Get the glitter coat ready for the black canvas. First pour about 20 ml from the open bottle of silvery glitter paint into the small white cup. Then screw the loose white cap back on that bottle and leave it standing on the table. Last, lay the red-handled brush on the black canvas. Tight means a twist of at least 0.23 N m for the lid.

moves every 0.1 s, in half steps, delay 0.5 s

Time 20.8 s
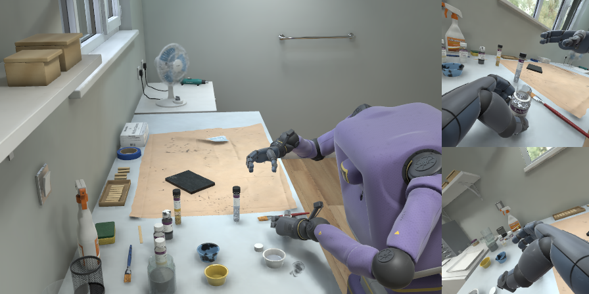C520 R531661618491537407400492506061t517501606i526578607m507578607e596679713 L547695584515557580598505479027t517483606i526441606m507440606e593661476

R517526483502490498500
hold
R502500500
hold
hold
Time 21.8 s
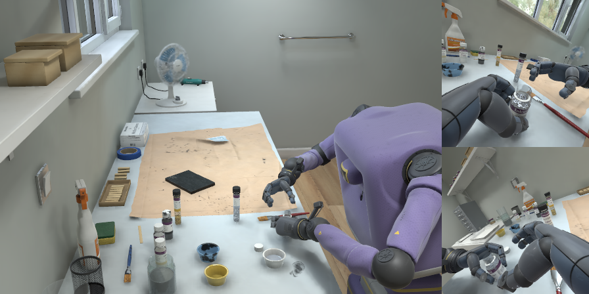C520 R544683605514538408401496483061t517501606i526578607m507578607e601684711 L547695584515557580598505479027t517483606i526441606m507440606e593661476

R504496500i500499500m500499500 Li500511497
Rt500503500i500498500 L502500500t500492499i500506499m500503500
Rt501513500i500491499m500495499 L502502500t500501500i500499500m500499500
Rt500504500i500497500m500499500 Lt500502500i500498500m500498500
Rt500513500i500490499m500494500 L502500498t500504500i500496500m500496500
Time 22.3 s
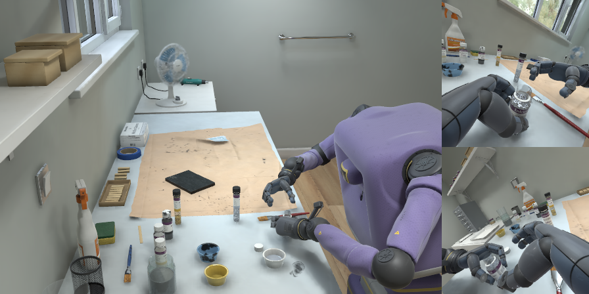C520 R544683605514538408401496483061t517501606i526578607m507578607e600684711 L547695584515557580598505479027t517483606i526441606m507440606e593661476

Rt500495499i500502500m500502500 L499482482t500511500i500487500m500487500
Rt500494500 L495460466498498500500t500513500i500485500m500485500
L486440453490492498500t500508500
L478430451480482495500e497420474
L470436465466472491500e474426497
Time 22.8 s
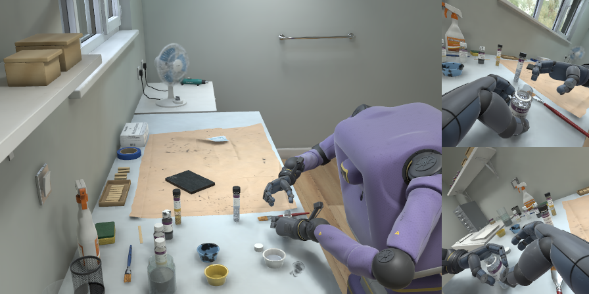C520 R544683605514538408401496483050t517509606i526574606m507574606e601684711 L547696584515557580598505478031t517486606i526438606m507438606e593662477

R502500498 L465450483455464488500e447440526
R501514484 L462464492449458488500e428450549
R505528468 L462476492447456488500e421452566
R508538454 L462492490447456486500e419456580
R510540446 L460506492447456486500e424464591
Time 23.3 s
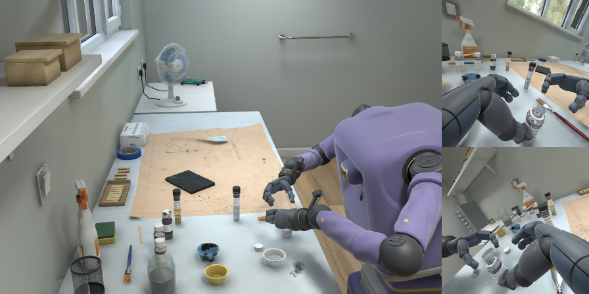C520 R544683605514538408401496484056t517504606i526576606m507576606e601684711 L543683574509566575599500488058t517497606i526423607m507423607e594649471

R508532450 L460520492447458488500e432472599
R506520462 L464528492451460488500e444474599
R507512470 L472530493460468492500e458486588
R507508474 L480524495470478495500e473498563
R505504482 L490514496484488497500
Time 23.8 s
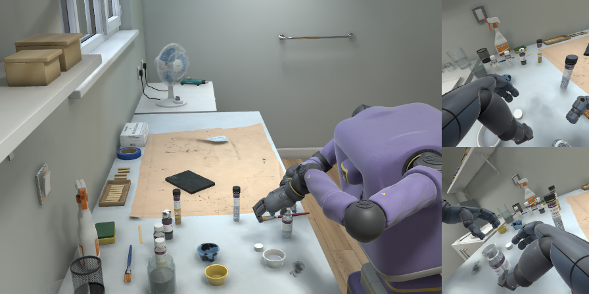C520 R545690597514538408401496483056t517504606i526576606m507576606e601689705 L531678570497593538595491529058t517497606i526423606m507423606e576634484

hold
hold
hold
hold
hold
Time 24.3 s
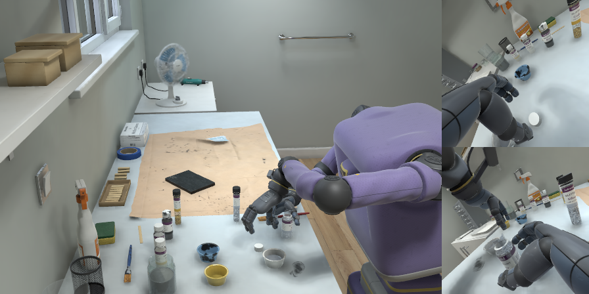C520 R546695587514538408401496483056t517504606i526576606m507576606e602697694 L523686567499600501582500557058t517497606i526423606m507423606e563629507

hold
hold
hold
hold
hold
